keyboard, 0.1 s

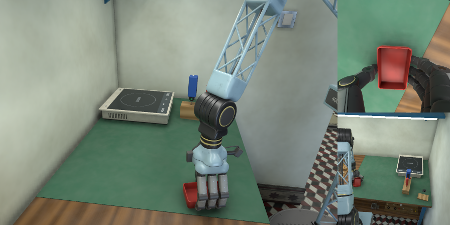R 130 528 552, 0 100 1, 15 1 -99, 76, tips 0 -52 176, 30 48 178, 0 48 178, -30 48 178. Base. Camera 557, 2 43 90, 100 -4 0

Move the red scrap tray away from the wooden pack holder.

> z5 thumb 0 -1 0 index 0 2 0 middle 0 2 0 ring 0 2 0
